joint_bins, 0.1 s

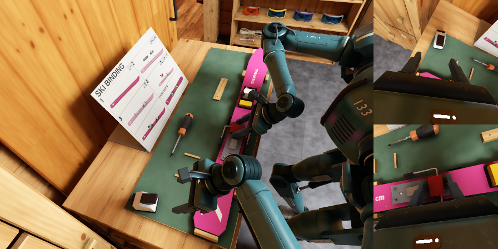R joints 88 15 -101 127 -136 98 112, 396 -6 69, 66 0 -75, 1 -100 0, 54. L joints 111 75 -105 127 -120 75 70, 478 332 167, 64 15 -75, 23 -97 0, 70. Torso joints 357. Base. Camera 338 536 745, 28 -57 -77, -93 -36 -7

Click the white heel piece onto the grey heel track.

132 139 129 136 130 122 121 126 122 119 125 114 124 119 128 163 131 128 128 128
